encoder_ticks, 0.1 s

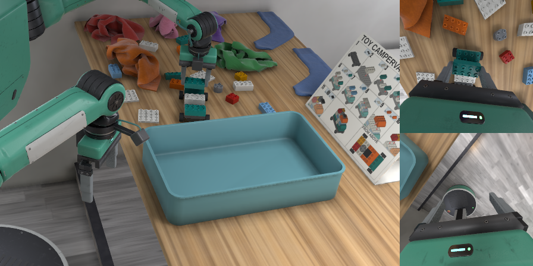R joints 104 48 -88 114 -76 98 -113, 506 -205 226, 0 0 -100, 0 -100 0, 110. L joints 103 75 -108 104 -94 90 -46, 517 505 84, -5 15 -99, 96 27 -1, 62. Torso joints 570. Base. Camera 890 -1081 1025, -17 80 -57, 96 27 10
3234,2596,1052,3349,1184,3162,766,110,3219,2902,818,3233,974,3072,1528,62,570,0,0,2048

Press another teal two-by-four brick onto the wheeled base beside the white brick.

3234,2597,1052,3350,1184,3162,766,110,3210,2884,819,3226,976,3069,1563,53,570,0,0,2048
